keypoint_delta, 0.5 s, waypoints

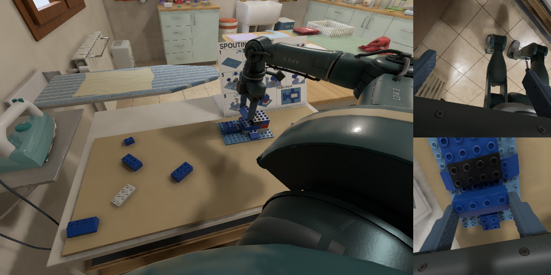R 144 380 557, -1 100 0, 22 1 -97, 62. L -391 182 -91, 0 100 0, 71 0 71, 110. Base. Head -45 43. Camera 1308, 0 68 74, 100 0 0

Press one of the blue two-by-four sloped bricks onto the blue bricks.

R503516501501500489496500510 L500500500 B500500500
